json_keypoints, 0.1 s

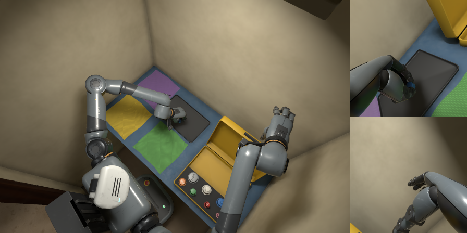R 648 -205 565, 44 16 -88, 83 29 47, 96, tips 17 -13 122, 29 106 123, 6 107 125, -18 107 121. L 537 173 97, 0 1 -100, -98 18 0, 11, tips 17 -33 123, 25 -60 124, 6 -60 125, -14 -43 56. Camera 189 -209 1261, 27 33 -91, 77 -63 0
{"right": {"points": [594.5, -224.2, 671.0, 599.4, -221.3, 537.8, 696.1, -188.1, 592.6], "thumb": [16.8, -12.7, 122.0], "index": [29.1, 106.0, 123.5], "middle": [5.6, 106.9, 124.6], "ring": [-18.0, 106.8, 121.1]}, "left": {"points": [536.9, 172.5, 216.9, 521.6, 176.1, 97.0, 551.6, 170.6, 96.8], "thumb": [17.0, -33.3, 123.3], "index": [24.7, -60.5, 124.4], "middle": [5.6, -60.1, 124.8], "ring": [-13.6, -43.0, 56.1]}}

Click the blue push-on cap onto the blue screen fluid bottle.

{"right": {"points": [594.7, -224.1, 670.9, 599.6, -221.2, 537.7, 696.3, -188.1, 592.5], "thumb": [16.8, -12.6, 122.0], "index": [29.1, 105.9, 123.5]}, "left": {"points": [515.3, 132.3, 219.5, 505.3, 134.6, 99.5, 524.7, 129.7, 99.5], "thumb": [19.1, -54.5, 115.2], "index": [23.7, -49.6, 120.5], "middle": [5.6, -48.1, 118.8], "ring": [-13.3, -42.3, 56.5]}}
